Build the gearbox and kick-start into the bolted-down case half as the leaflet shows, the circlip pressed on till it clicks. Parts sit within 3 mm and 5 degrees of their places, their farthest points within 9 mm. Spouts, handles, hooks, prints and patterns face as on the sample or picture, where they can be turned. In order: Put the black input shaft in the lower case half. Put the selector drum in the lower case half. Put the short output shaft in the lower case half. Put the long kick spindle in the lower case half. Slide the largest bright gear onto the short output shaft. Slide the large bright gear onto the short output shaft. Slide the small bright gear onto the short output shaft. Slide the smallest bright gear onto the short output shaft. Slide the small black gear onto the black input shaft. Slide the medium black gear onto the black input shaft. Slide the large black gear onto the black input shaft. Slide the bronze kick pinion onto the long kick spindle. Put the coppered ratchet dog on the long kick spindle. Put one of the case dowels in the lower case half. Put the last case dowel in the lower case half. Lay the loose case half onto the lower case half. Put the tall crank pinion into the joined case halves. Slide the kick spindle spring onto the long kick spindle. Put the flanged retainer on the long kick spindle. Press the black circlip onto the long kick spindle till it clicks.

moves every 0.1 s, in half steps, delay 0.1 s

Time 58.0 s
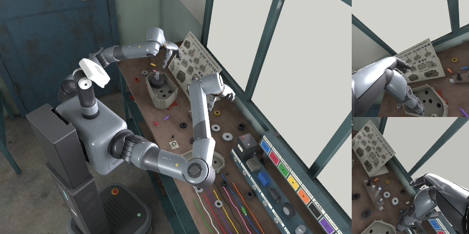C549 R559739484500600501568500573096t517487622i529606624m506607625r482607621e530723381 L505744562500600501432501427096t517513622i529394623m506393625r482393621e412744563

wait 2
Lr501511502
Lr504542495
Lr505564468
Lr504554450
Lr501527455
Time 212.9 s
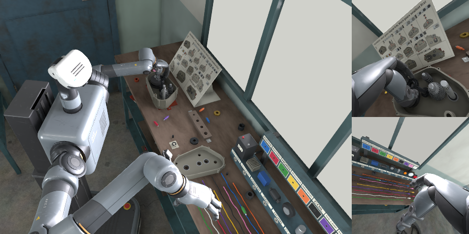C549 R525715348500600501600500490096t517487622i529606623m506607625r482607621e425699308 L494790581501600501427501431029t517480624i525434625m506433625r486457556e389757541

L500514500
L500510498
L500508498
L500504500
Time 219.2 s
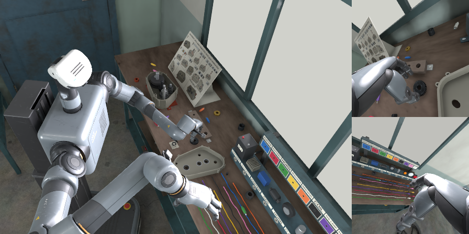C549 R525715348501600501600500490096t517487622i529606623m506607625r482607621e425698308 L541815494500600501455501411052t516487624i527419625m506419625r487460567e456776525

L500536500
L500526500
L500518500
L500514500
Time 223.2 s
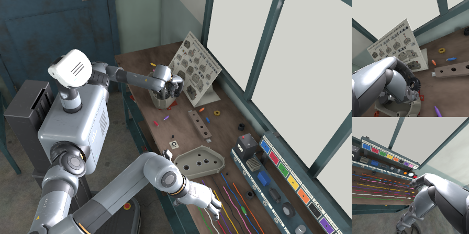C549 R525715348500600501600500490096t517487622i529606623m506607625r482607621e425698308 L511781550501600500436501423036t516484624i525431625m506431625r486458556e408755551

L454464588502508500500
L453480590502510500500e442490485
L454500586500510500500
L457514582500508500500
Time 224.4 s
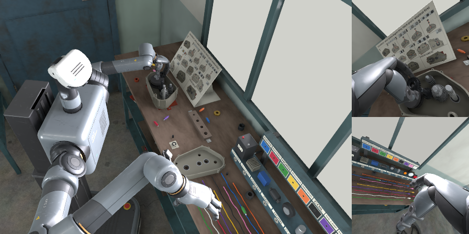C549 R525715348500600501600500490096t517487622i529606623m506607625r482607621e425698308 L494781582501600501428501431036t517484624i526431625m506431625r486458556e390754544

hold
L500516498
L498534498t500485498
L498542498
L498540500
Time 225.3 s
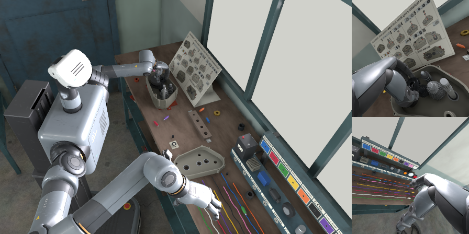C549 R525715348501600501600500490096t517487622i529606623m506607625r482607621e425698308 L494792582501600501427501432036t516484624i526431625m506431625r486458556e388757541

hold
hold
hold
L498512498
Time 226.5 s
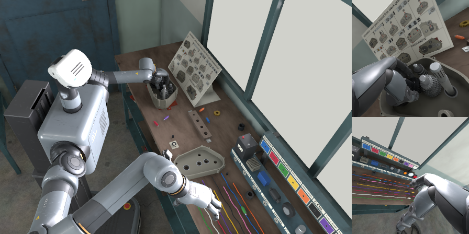C549 R525715348501600501600500490096t517487622i529606623m506607625r482607621e425698308 L494805582501600501427501432036t516484624i526431625m506431625r486458556e389761538

hold
hold
hold
L500500500t502488499i500506499m500505499
Lt501496500i500502500m500502500
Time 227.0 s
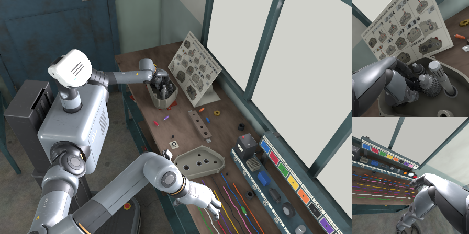C549 R525715348500600501600500490096t517487622i529606623m506607625r482607621e425698308 L494805582501600501427501432036t516484624i526431625m506431625r486458556e389761538

Lt500501500i500499500m500499500
Li500499500
Lt500502500i500498500m500498500
Lt500502500i500498500m500497500
Lt500504500i501494500m500493500r500501502
Lt500502500i501493500r500501505
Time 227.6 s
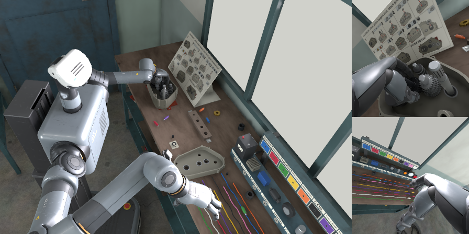C549 R525715348501600501600500490096t517487622i529606623m506607625r482607621e425698308 L494805582501600501427501432042t516487624i526428625m506428625r486458556e389761538

Lt500499500r500501505
Lt500496500i500498500r500501505
L500496498t500496500i500500499r500501505
L500478498r500501505
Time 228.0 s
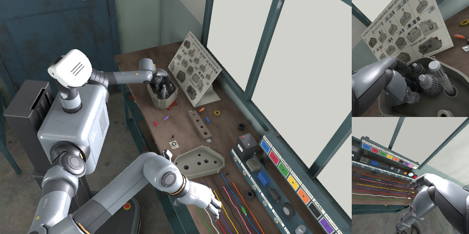C549 R525715348501600501600500490096t517487622i529606623m506607625r482607621e425698308 L494805582501600501427501432048t516487624i526422625m506423625r487459562e389761538

L504456498
L521436491500504500500t500499500
L540428483500506502500e531476537
L563440474500510502500
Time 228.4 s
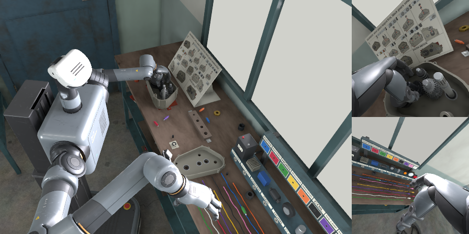C549 R524715348501600501600499490096t517487622i529606623m506607625r482607621e425698308 L497794580501600501426501433045t516485624i526423624m506423625r487460566e392757543

L582458466498516500500
L590468461498516500500
L590470461500516500500
L590470461500516498500
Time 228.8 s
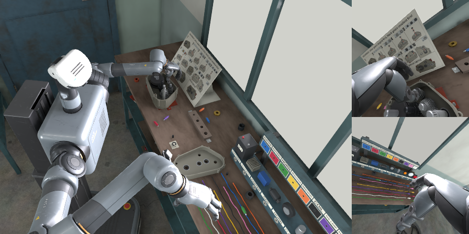C549 R525715348501600500600500490096t517487622i529606623m506607625r482607621e425698308 L515785573500600500419500441045t517484624i526422624m506423625r487460566e408755551

L590470461500516498500e580478525
L590470461500518500500
L590472461500518500500
L590470461500516498500
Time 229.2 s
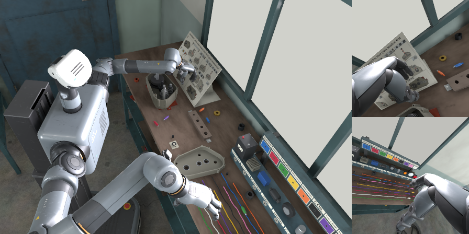C549 R524715348501600500600499490096t517487622i529606623m506607625r482607621e425698308 L535779564500600500412500453045t517484624i526422624m506423625r487460566e427750555

L590472461500516498500
L592482459500516498500
L590498459500516498500
L580528464500516498500
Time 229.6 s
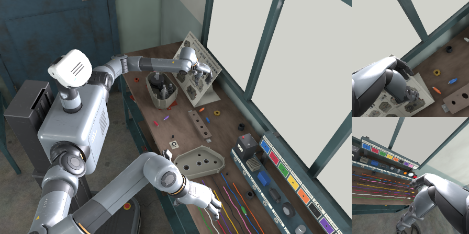C549 R524715348501600500600499490096t517487622i529606623m506607625r482607621e425698308 L555774555500600501407500464045t517484624i526422624m506423625r487460566e446746554

L569560470500514498500
L555582475500510498500
L544592481500508498500
L534594482500506498500
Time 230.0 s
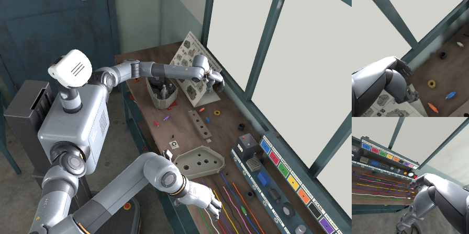C549 R525715348501600500600499490096t517487622i529606623m506607625r482607621e425698308 L570787549500600501404500472045t517484624i526422624m506423625r487460566e457752547

L528588484500506498500
L523576487
L517560490500504498500
L511540493
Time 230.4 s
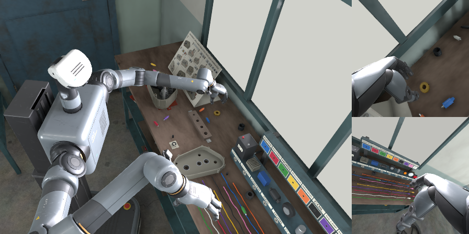C549 R525715348501600500600500490096t517487622i529606623m506607625r482607621e425698308 L576804546500600500403500476045t517484624i526422624m506423625r487460566e462757540

L507524495
L502512498500500500500
L500504500
hold
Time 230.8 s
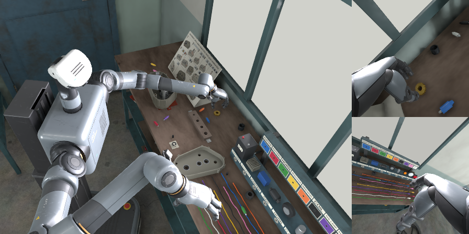C549 R525715348501600501600500490096t517487622i529606623m506607625r482607621e425698308 L577809546500600500403501477045t517484624i526422624m506423625r487460566e463758539

hold
hold
L500520502t500499500i500501500
L502540504
L502546504500500498500
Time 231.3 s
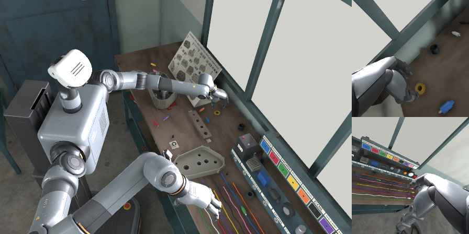C549 R524715348501600501600500490096t517487622i529606623m506607625r482607621e425698308 L577812546500600500403500477045t517484624i526423624m506423625r487460566e463760537

L500544502
L498536500
L500526500
L500518500
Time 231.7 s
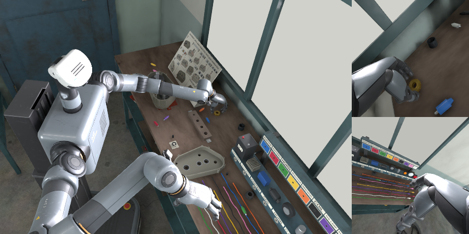C549 R525715348501600501600500490096t517487622i529606623m506607625r482607621e425698308 L578821547501600500403501477044t517484624i526423624m506423625r487460566e464762535

L500514500
hold
hold
hold
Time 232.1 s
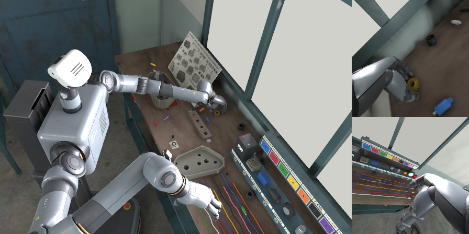C549 R524715348501600501600499490096t517487622i529606623m506607625r482607621e425698308 L578823546501600500403501477044t516484624i526423624m506423625r487460566e464762534

Lt501497500i500502500m500504500
Lt501495500i500505500m500506500
hold
Lt500494500i500505500m500506500
Li500504500m500506499
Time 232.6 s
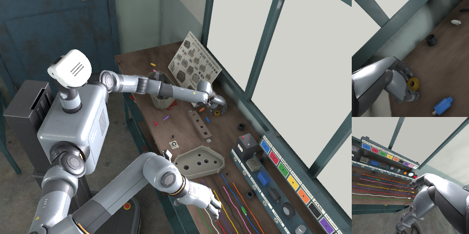C549 R524715348501600501600499490096t517487622i529606623m506607625r482607621e425698308 L578822546501600500403501477038t516482624i526428624m506428625r487460566e464762534

Lt500494499i500504500m500506499
Lt501494499i500504500m500506499
Lt501494500i500504500m500505500
L500506502t501499500i500499500m500499500
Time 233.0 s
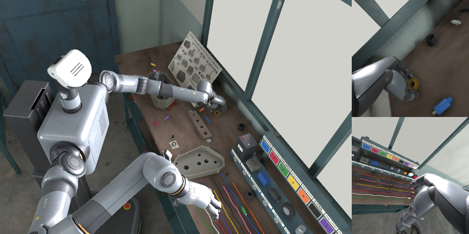C549 R524715348501600501600499490096t517487622i529606623m506607625r482607621e425698308 L578823546501600500403501477031t516480624i525432625m506434624r487460566e464762534

Lt501493499i500501499m500501499
Lt501488498i500503499m500503498r500500497
Lt501485497i500506499m500506498
Lr500500497
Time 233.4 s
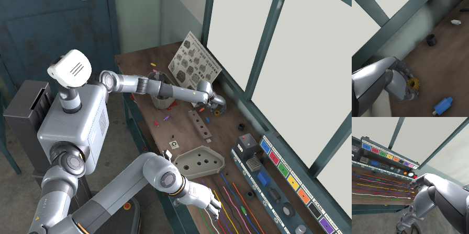C549 R524715348501600501600499490096t517487622i529606623m506607625r482607621e425698308 L578823546501600500403501477029t517479624i525432624m506434624r487460564e464762534

Lt501486497i500506499m500506498r500500497
Lt501486497i500506499m500506498r500500497
L500502500
L500484498r500500497
L499460492500502500500
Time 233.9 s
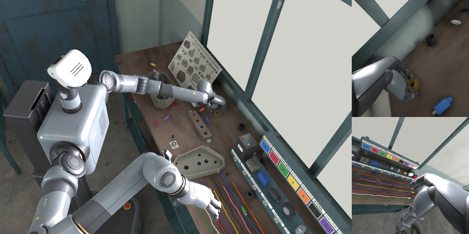C549 R524715348501600501600500490096t517487622i529606623m506607625r482607621e425698308 L578822546501600500403501477028t516478623i525432625m506434624r487460561e464762535

L490440465500506500500
L478436436500510500500i499507498m500507498r500499498
L474442419500512500500
L471454409500514502500
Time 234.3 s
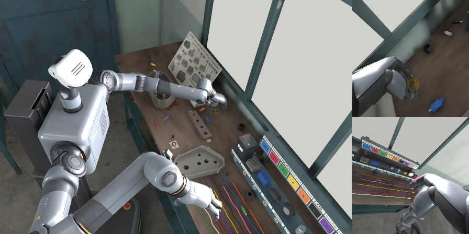C549 R525715348500600501600500490096t517487622i529606623m506607625r482607621e425698308 L575810537501600500402501482028t516478623i525432625m506434624r487459558e459761539

L471458407500514502500r500499499
L473460407500514500500
L470460405500514500500
L470458405498514500500
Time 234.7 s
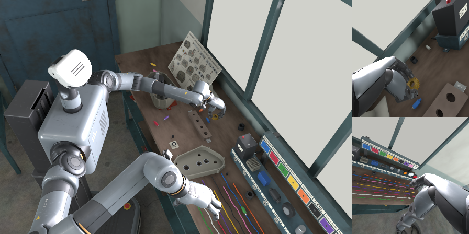C549 R525715348500600500600500490096t517487622i529606623m506607625r482607621e425698308 L568801516501600501400502493028t516478623i525433624m506434624r487458557e456763540

L470458405498516502500e508498499
L471460407500516502500e514496496
L473460409500514500500
L471460407498514500500
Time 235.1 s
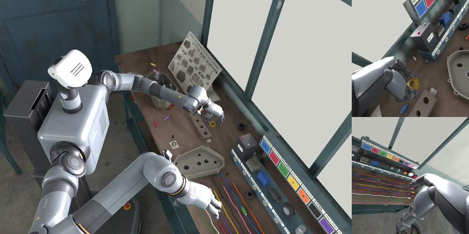C549 R525715348500600501600500490096t517487622i529606623m506607625r482607621e425699308 L562792495501600501400501504028t516478623i525433624m506434625r487458557e458763538

L471460407500514502500
L471458407500516502500
L473458409498516500500
L471460407498514500500
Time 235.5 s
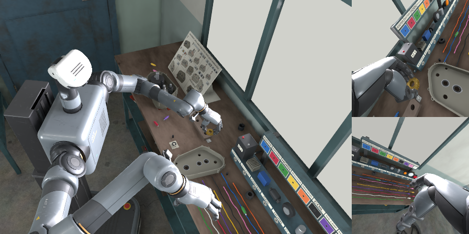C549 R525715348500600500600500490096t517487622i529606623m506607625r482607621e425699308 L555783475501600501401501515028t516478623i525433624m506434625r487458557e465764533

L471462409500514500500
L473462413500514500500
L477468430500510500500
L484478452500508500500
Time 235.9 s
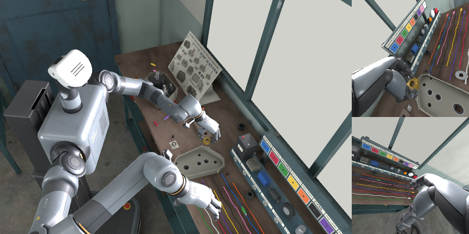C549 R525715348500600500600500490096t517487622i529606623m506607625r482607621e425699308 L549775455502600501403501525028t516478623i525433624m506434625r487458557e472764525

L491490477
L497496494
hold
hold
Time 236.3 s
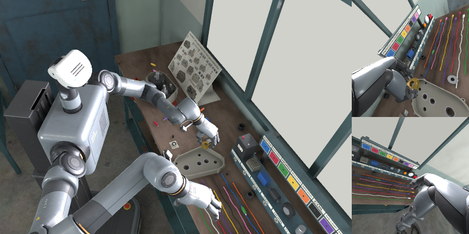C549 R525715348500600501600500490096t517487622i529606623m506607625r482607621e425699308 L547773451502600501404501528028t516478623i525433624m506434625r487458557e474763524

hold
B501500506
B502500515
B503500528
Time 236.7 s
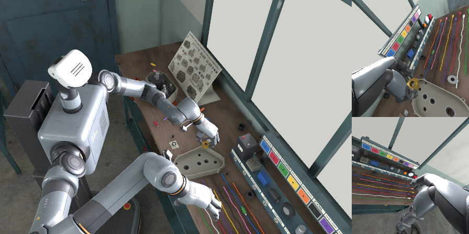C549 R525715349501600501600499491096t517487622i529606623m506607625r482607621e427698309 L547773452502600501404501527028t516478623i525433624m506434625r487458557e473763525

R502500504 B504500538
R503500506 B506500548
L500500504 B507500556
B507500562
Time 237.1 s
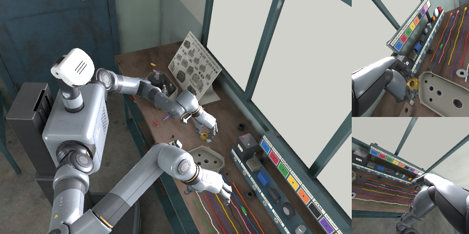C549 R538715365500600501600499503096t517487622i529606623m506607625r482607621e447699313 L546773470502600501401501515028t516478623i525433624m506434625r487458557e462763534

R500500502 B508501568
L498498502 B509501573
B509501576
B510501578
